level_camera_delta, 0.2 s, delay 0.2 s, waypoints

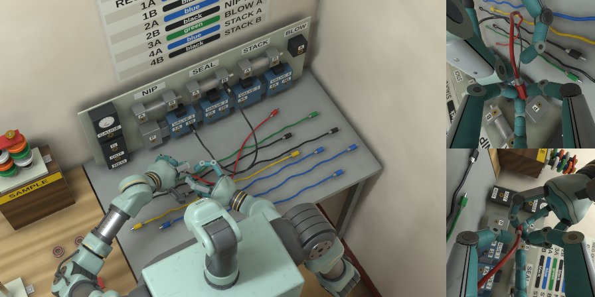R -106 1593 855, -85 1 53, 12 -97 22, 29, tips 0 -23 132, 20 11 133, -20 11 132. L -141 1597 887, 42 61 67, -11 77 -63, 11, tips 0 18 132, 11 -6 132, -8 -6 131. Base. Camera 1761, -1 86 51, 100 1 0

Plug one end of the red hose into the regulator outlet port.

R476502516500500499499t500500500i499499499m500500500 L500499500499500500489t500490494i498509496m504508496 B500499500
